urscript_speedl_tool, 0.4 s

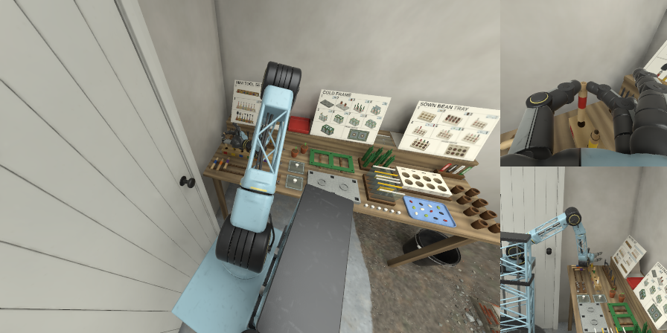R -164 697 896, -75 11 65, 65 0 76, 7, tips 0 -16 176, 30 95 177, 0 14 178, -30 98 175. Base. Head -63 49. Camera 872, 0 75 66, 100 0 0

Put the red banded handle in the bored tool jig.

speedl(in_tool([-0.071, 0.001, 0.006, 0.00, 0.05, -0.01]), a=5)
rq_move(255)
set_thumb([0.000, 0.000, 0.000])
set_index([0.000, 0.000, 0.000])
set_middle([0.000, 0.000, 0.000])
set_ring([0.000, 0.000, 0.000])
set_base([0.000, 0.000, 0.000])
set_head([0.00, 0.00])
